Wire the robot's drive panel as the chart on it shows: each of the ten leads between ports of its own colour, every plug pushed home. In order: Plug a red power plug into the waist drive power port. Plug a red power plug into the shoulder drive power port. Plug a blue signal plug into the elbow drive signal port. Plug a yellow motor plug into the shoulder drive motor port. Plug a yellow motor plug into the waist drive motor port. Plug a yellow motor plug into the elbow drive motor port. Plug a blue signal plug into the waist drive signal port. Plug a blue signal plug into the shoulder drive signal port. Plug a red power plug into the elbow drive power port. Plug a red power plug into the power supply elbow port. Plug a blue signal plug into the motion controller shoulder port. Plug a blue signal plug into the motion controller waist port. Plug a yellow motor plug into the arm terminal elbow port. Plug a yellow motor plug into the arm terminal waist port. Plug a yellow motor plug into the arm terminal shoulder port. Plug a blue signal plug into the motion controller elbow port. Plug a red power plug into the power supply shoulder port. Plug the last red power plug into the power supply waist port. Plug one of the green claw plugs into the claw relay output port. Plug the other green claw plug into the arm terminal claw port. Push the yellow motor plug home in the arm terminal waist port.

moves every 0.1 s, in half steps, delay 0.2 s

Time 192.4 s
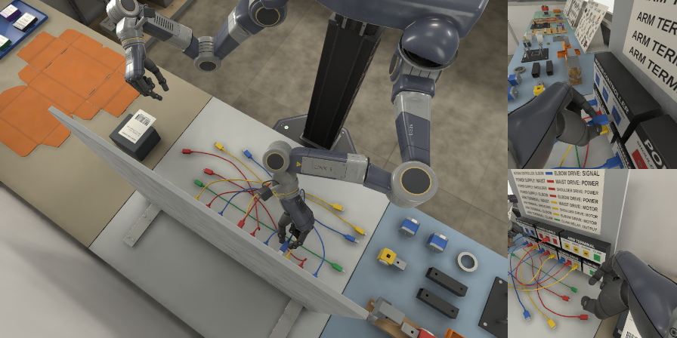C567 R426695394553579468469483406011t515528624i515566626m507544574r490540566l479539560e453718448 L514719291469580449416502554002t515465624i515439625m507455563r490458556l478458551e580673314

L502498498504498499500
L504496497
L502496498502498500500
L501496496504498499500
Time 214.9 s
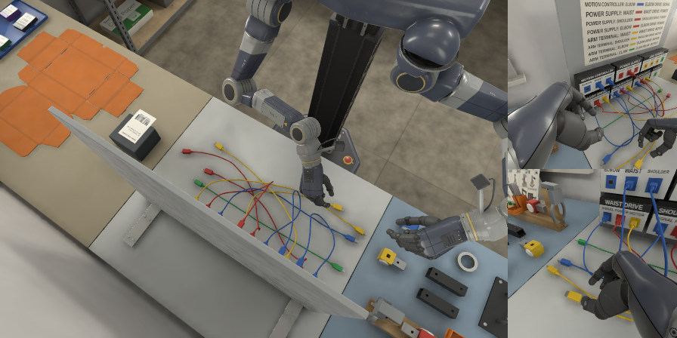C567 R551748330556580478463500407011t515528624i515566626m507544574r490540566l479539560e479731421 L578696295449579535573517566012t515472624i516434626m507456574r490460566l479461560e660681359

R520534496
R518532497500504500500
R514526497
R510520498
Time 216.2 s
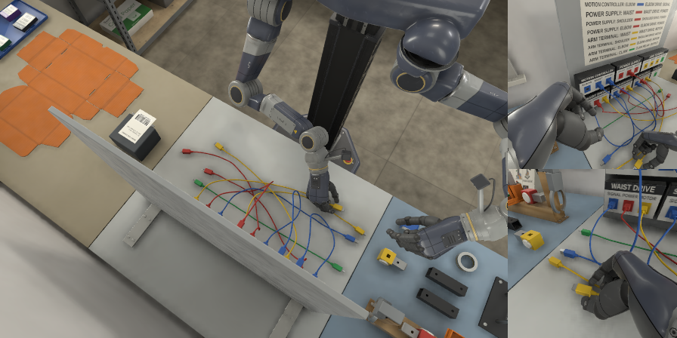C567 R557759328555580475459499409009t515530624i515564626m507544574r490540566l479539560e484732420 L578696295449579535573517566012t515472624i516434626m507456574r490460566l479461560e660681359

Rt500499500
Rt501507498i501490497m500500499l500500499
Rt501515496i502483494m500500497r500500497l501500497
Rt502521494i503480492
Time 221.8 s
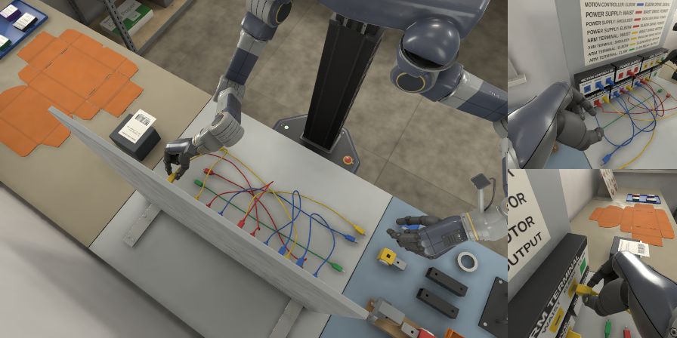C567 R434718339468580449416501554003t514534624i516559626m507545563r490542556l478542551e471724413 L578696296449579535573518566012t515472624i516434626m507456574r490460566l479461560e660682359

R500502498
hold
hold
hold
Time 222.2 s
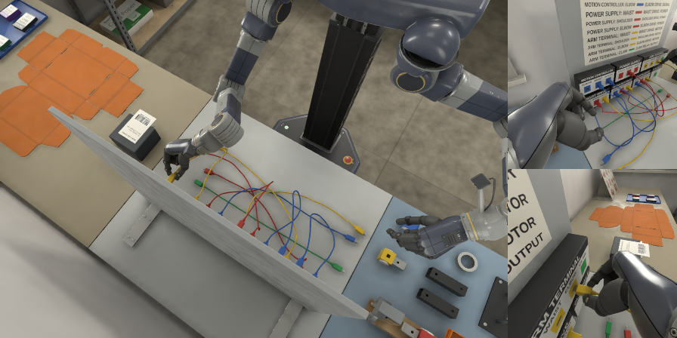C567 R434718339468580449416501554003t514534624i516559626m507545563r490542556l478542551e471724413 L578696296449579535573518566012t515472624i516434626m507456574r490460566l479461560e660682359

hold
hold
R499500494t504523492i504476490r500501500
R499502492t506533485i507467483m500500501
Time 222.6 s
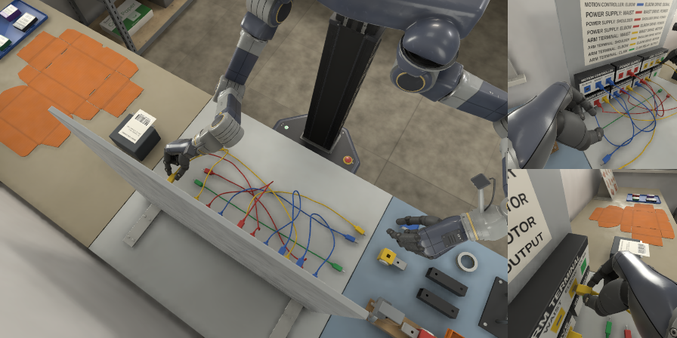C567 R434718339468580449416501554003t514534624i516559626m507545563r490542556l478542551e471724413 L578696296449579535573518566012t515472624i516434626m507456574r490460566l479461560e660682359

R498502488t507535483i507464480
R497500486
Rm500500499
hold
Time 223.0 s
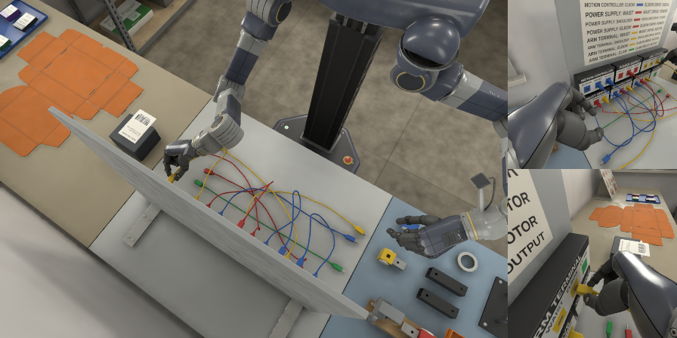C567 R434718338468580450416501555002t513535624i516559626m507545563r490543556l478542551e471723412 L578695296449579535573518566012t515472624i516434626m507456574r490460566l479461560e660682359

hold
hold
hold
hold
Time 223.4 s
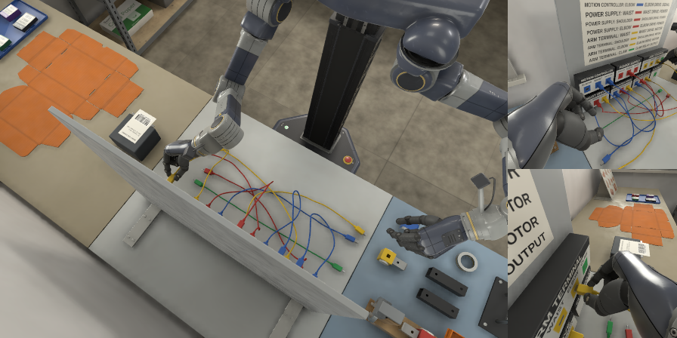C567 R434718338468580450416501555002t513535624i516559626m507545563r490543556l478542551e471723412 L578696296449579535573518566012t515472624i516434626m507456574r490460566l479461560e660682359

hold
hold
R498502490
R497502486
R496502480
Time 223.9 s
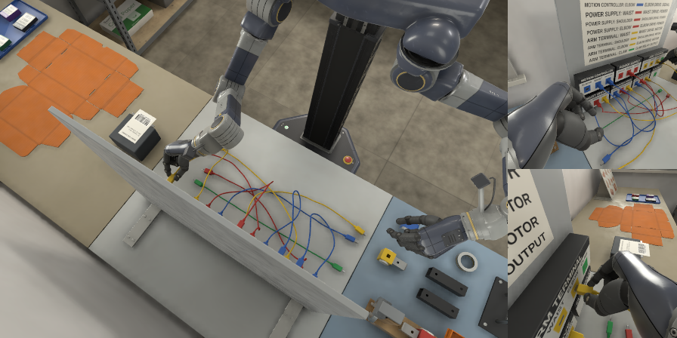C567 R434718338468580450416501555002t513535624i516559626m507545562r490543556l478542551e471723412 L578695296449579535573518566012t515472624i516434626m507456574r490460566l479461560e660682359

R496502478t509533484r500501499
R496504478t506534483
hold
hold
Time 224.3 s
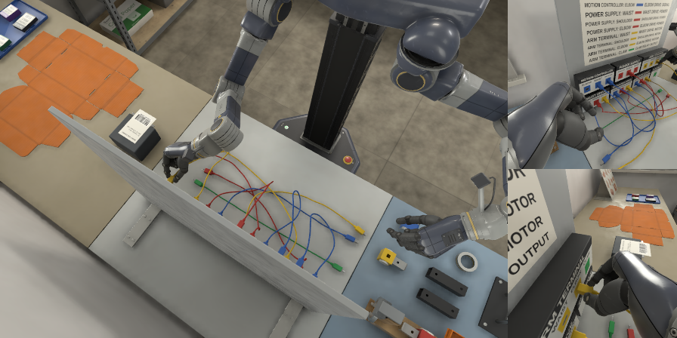C567 R434718337468580450417501555002t513536624i515560626m507545562r490543556l478542551e471722410 L578695296449579535573518566012t515472624i516434626m507456574r490460566l479461560e660682359

R495504485
hold
hold
hold
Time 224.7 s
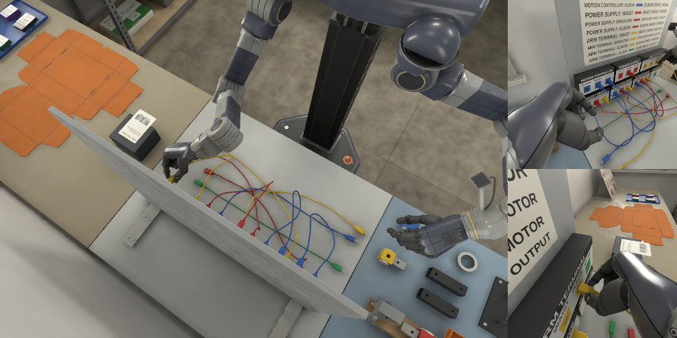C567 R434718337468580450417501555001t512536624i515560626m507545562r490543556l478542551e471722410 L578695296449579535573518566012t515472624i516434626m507456574r490460566l479461560e660682359

hold
hold
R495502493
R494502501t506526489i506470487
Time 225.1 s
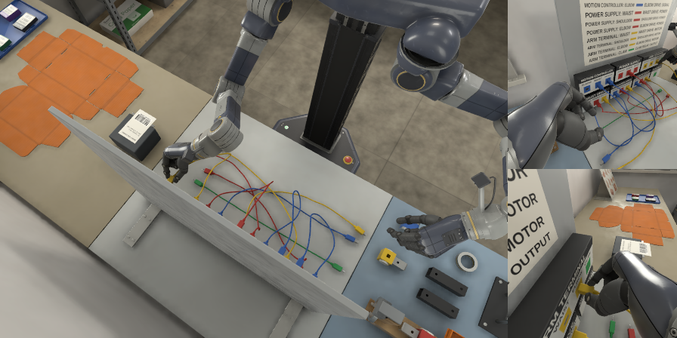C567 R434718337468580450416501555002t512536624i515560626m507545562r490543556l478542551e471722410 L578695296449579535573518566012t515472624i516434626m507456574r490460566l479461560e660682359

R494502503t502509497i502490497
R495502505t499500500i500501500
Rt500499500i500503500
Rt499498500i499504500
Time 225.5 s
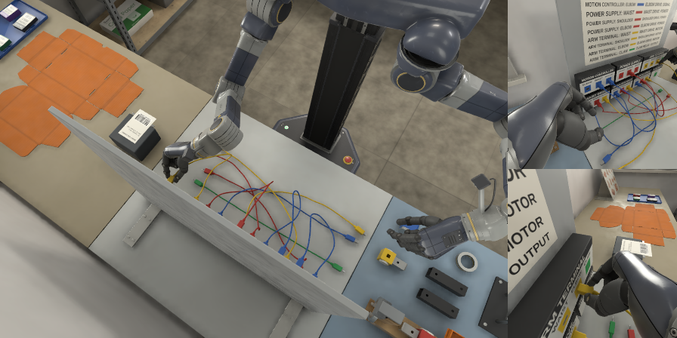C567 R434718337468580449416501554004t512534624i515561626m507545562r490543556l478542551e471723412 L578696295449578535573517567012t515472624i516434626m507456574r490460566l479461560e660682359

R497498505t500497499i499504499
R501492508t502494499i500505499m500499505r500498504l501498502
R508478519t503495500i500503500m500499504r500499503l501497503
R515466528i500501500m499499508r500498507l501498506
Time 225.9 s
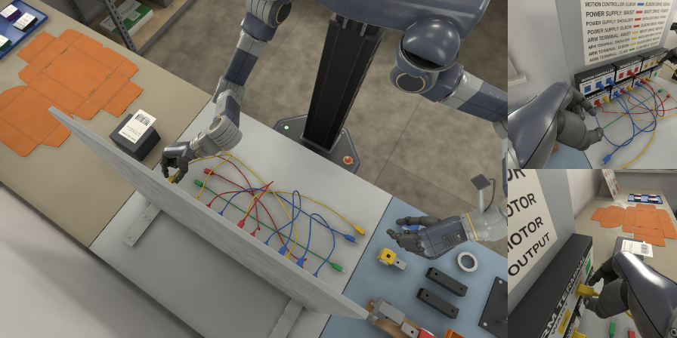C567 R434717338468580449416501554012t513528623i515566625m507544565r490542558l479541552e471723412 L578696295449579535573517566012t515472624i516434626m507456574r490460566l479461560e660682359

R521454537500498500500t502500501m499500505r500499504l500499505
R524444540500496500500e520504488
R521444547500490502500m500500502r500500502l500500502e554518484
R513450559501474504500t500501500i500499500m500500502l500500502e550526505
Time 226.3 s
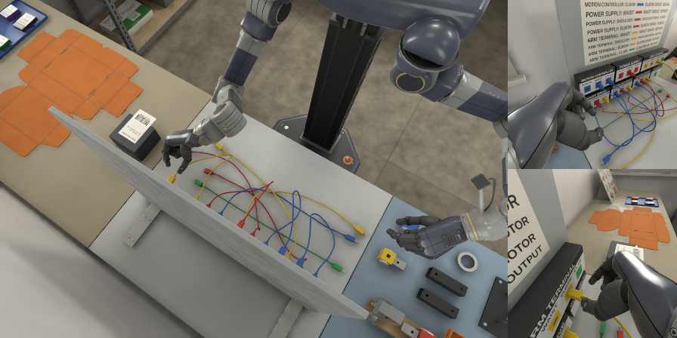C567 R438708345469580448415501552013t515527624i515567626m506544570r490541562l479539557e472723411 L578696296449579535573518566012t515472624i516434626m507456574r490460566l479461560e660681359

R502458565499460504500m500500502r500500502e520524531
R489476559497454505500m500500502r500500502
R481492552499450504500m500500502
R480496546499450504500r500499501
